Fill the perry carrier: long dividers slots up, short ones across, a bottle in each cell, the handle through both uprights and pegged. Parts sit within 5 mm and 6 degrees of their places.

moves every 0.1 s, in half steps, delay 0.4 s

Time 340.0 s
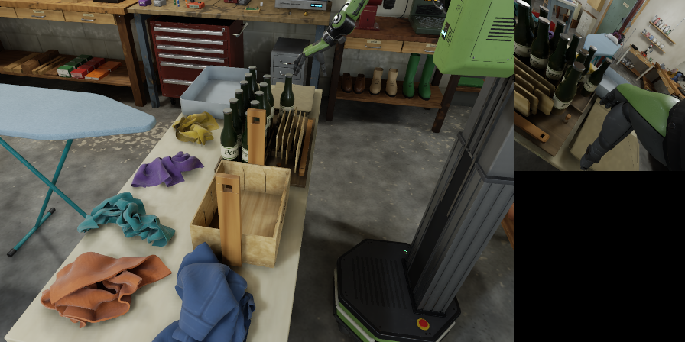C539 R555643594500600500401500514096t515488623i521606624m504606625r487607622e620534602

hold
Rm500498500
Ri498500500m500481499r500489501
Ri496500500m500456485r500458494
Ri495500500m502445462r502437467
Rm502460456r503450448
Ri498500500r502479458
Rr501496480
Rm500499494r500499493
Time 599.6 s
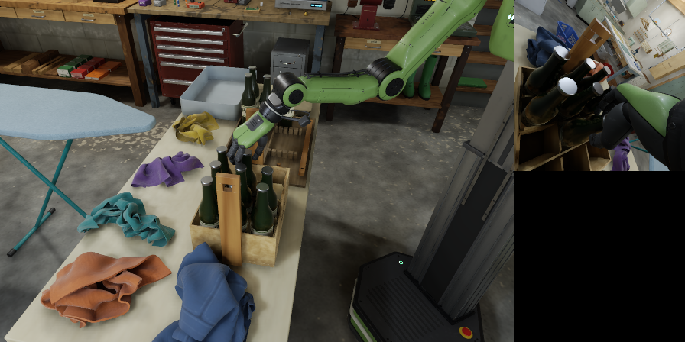C539 R493642441487597521416500445037t515521624i524572626m506572626r490542561e586598474

R499460501
R498452509499504499500
R494448519500510497500
R491442537498516496500
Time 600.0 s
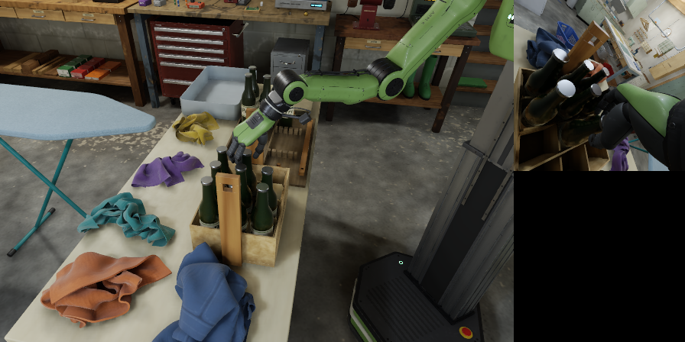C539 R494640441487597520416500445040t515519624i524575626m506575626r490540566e586598474

R486438557498524493500
R484438572497532492500
R485442583497536492500
R489450587498536493500
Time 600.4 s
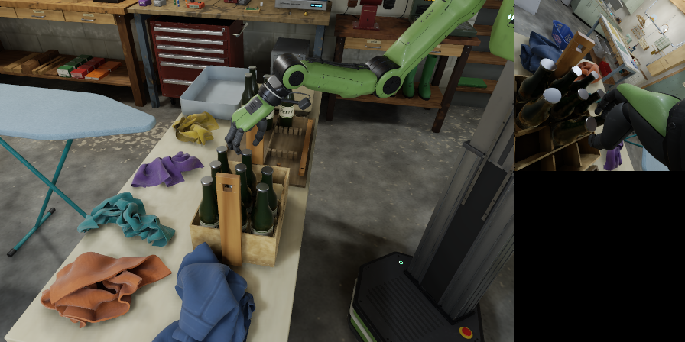C539 R493630443489597520414501450041t515519624i524575626m506575626r490541566e584597474

R491458588500536492500
R495468590500538492500
R499480591500538494500
R501488592500538494500
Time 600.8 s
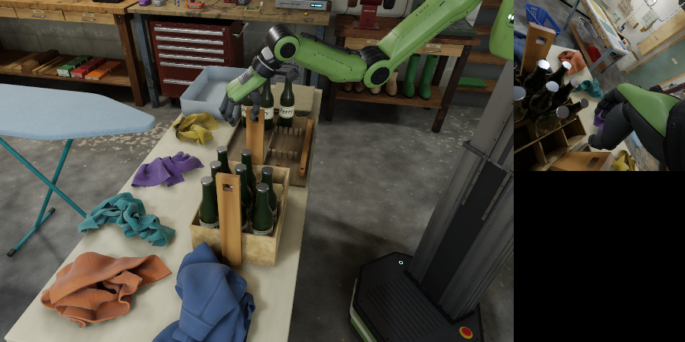C539 R490617459499598520404505471041t515519624i524575626m506575626r490541566e578592481

R504496595501538496500
R507502595501538496500
R509508594503538494500
R512510594503538497500
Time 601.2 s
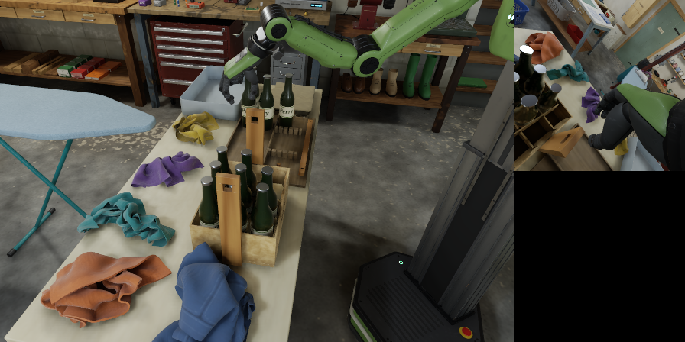C539 R489611477509598518400510498041t515519624i524575626m506575626r490541566e574588490

R514514596503536497500
R517516595504536498500
R517516595504538498500
R519518595504538498500
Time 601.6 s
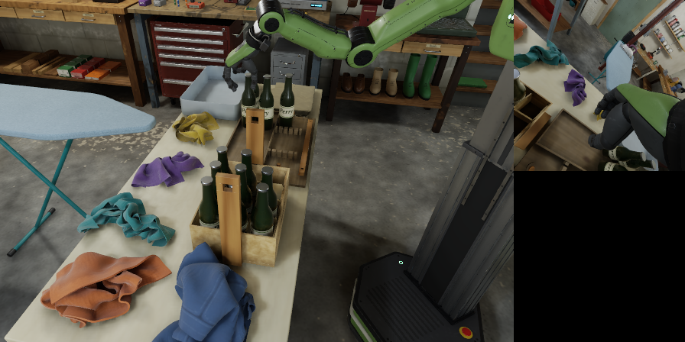C539 R490612496517597515404513526041t515519624i524575626m506575626r490541566e573585500

R521518594506538500500
R524520594506538500500
R525520595507538501500
R528520595507536501500
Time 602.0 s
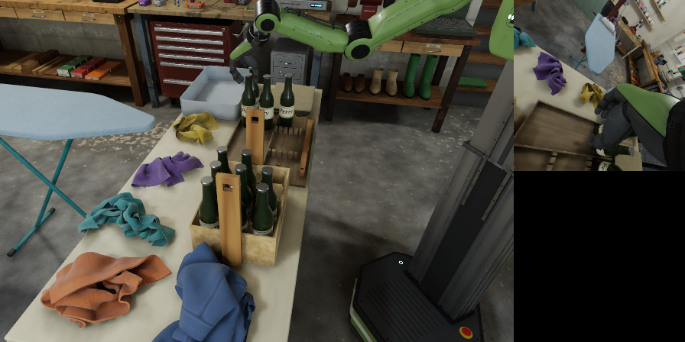C539 R493615516522597512415513551041t515519624i524575626m506575626r490541566e574583510

R531520595507536504500
R535522593507538504500
R536524591507538504500
R537526584507534504500
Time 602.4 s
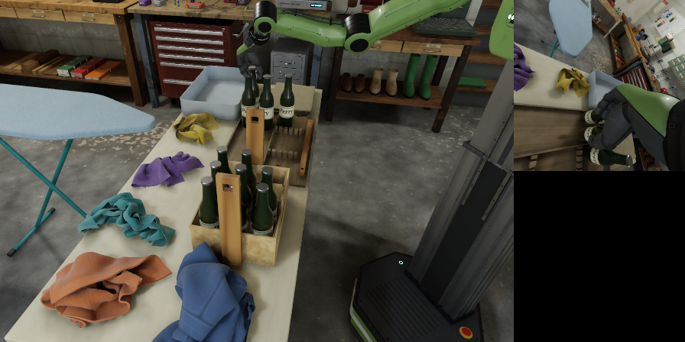C539 R497620536525596509432511573041t515519624i524575626m506575626r490541566e575581518

R534526573507530504500
R529522558507524504500
R524516543506518503500
R518512527504512501500
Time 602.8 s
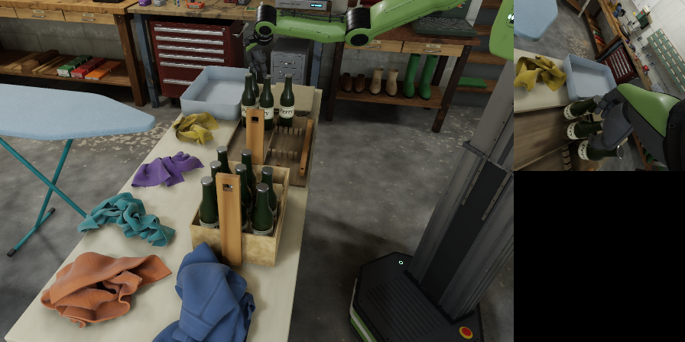C539 R504625555525597507454506589041t515519624i524575626m506575626r490541566e578578526

R511506515501506501500
R506504508501504501500
hold
R501500501
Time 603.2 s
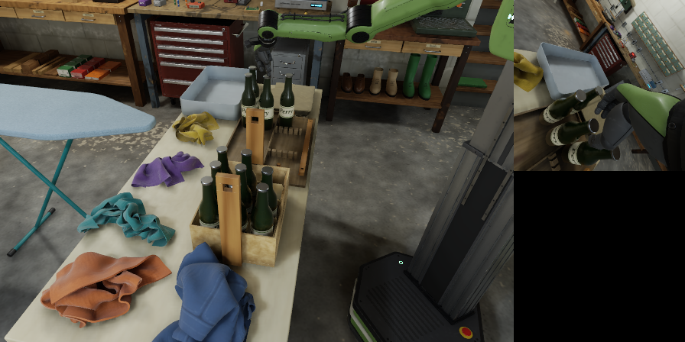C539 R509629567523597506469501595041t515519624i524575626m506575626r490541566e580577530

hold
hold
hold
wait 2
R500500497
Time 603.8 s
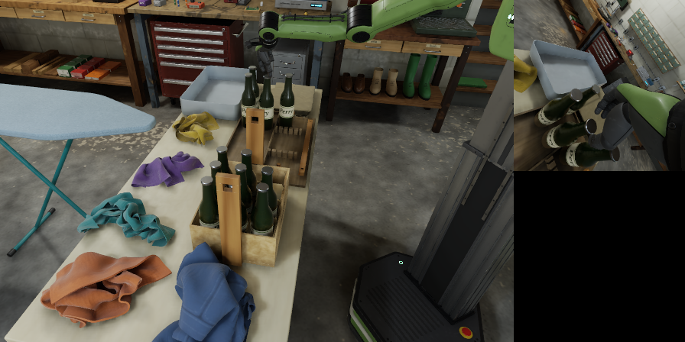C539 R510630569523597507472500596041t515519624i524575626m506575626r490541566e580577530

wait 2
R500500500
hold
R500508500500496500500
R500518500501492499500
R500532500501488499500
R500540500500486500500
R499538499500488500500
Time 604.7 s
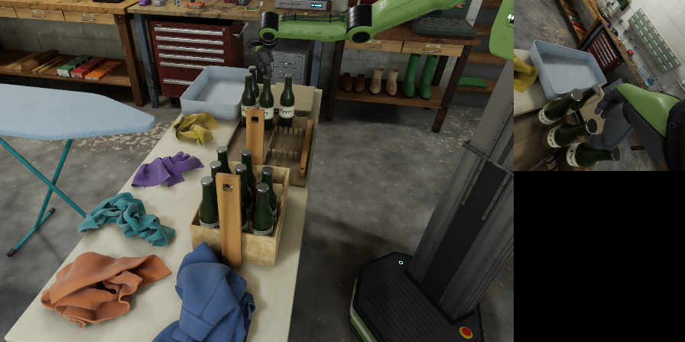C539 R510630569523597507471500596041t515519624i524575626m506575626r490541566e580577530

R500530500500490500500
R500520500500494500500
R501514499500496500500
hold
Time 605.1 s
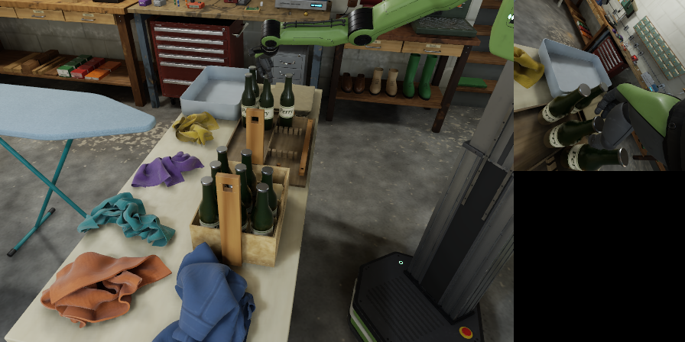C539 R510637569523597509463500593041t515519624i524575626m506575626r490541566e581579530

hold
R499500499
Rt500506500i500494500m500494500
R500500500
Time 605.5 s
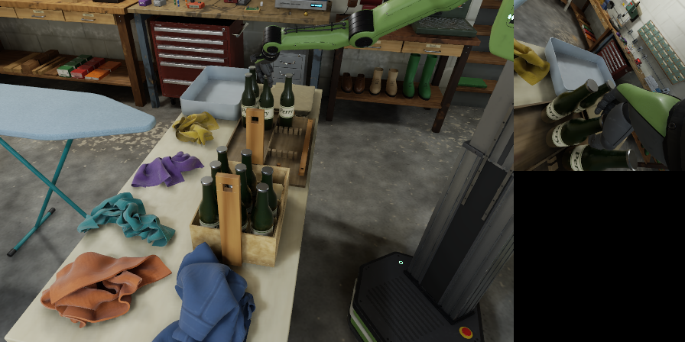C539 R510641569523597510459500591041t515519624i524575626m506575626r490541566e582581529

Ri500494500m500494500
Rt500504500i500494500m500494500
Rt500504500i500494500m500494500
Rt500504500i500494500m500494500
Rt500499500i499499500m500494500
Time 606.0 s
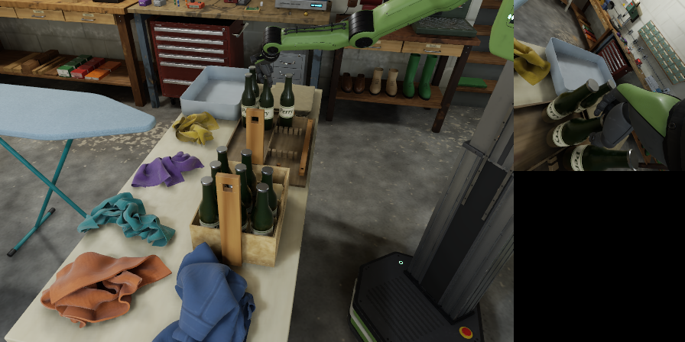C539 R510641569522597510459500591031t515524624i524570626m506570626r490541566e582581529

Rt501507498i499495498m500496498
Rt502520494i498490496m500492495r500500497
Rt503529490i498486495m499489494
Rt502523493i498489497m499491496r500500497
Rm499490496r500500497
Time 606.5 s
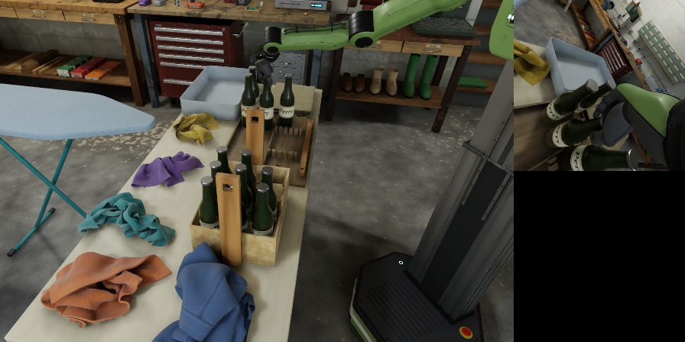C539 R510641569522597510459500591025t515524625i524565626m506563627r490541566e582581529

Rt502523493i498488497
Ri498487496r500500497
Rt502524492m500489495r500501497
R500494500t502525492
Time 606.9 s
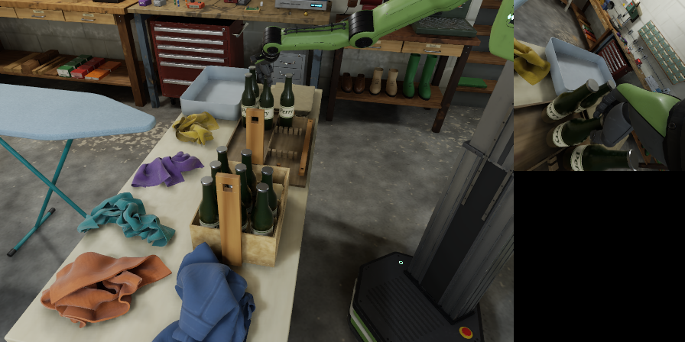C539 R510641569522597510459500591022t515527624i524564625m506563625r490541563e582581529

R500482500500504500500m500488495r500501497
R500468497500508500500t503527490i498486495
R498454493500510500500t503530488i498484494m500486493r500501498
R497450479500504497500
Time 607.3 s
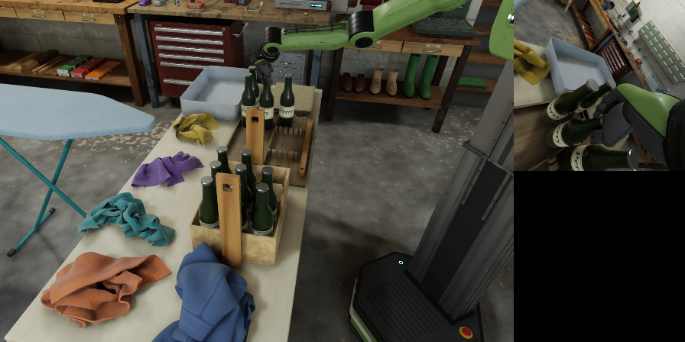C539 R510641569522597510459500591021t515527624i524564626m506563625r490541559e582581529

R495458458498494493500r500501499
R492468434495484490500
R491476417495474488500
R489478407495468488500
